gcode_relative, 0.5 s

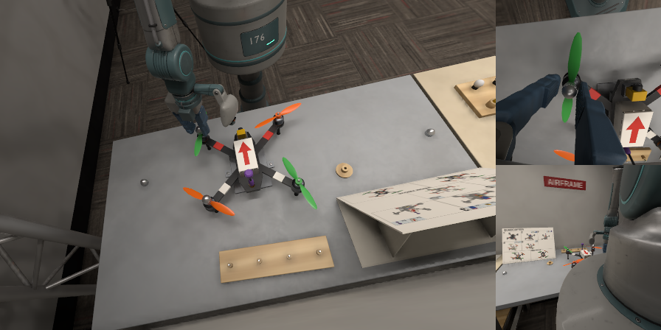R 379 -324 114, 1 -1 -100, 63 78 0, 31. Base. Camera 846 -328 684, -45 10 -89, 45 89 -12

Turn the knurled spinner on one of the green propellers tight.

G91 G1 X-14.0 Y-1.2 Z-0.1 A-0.3 B0.4 C64.1 S31.4
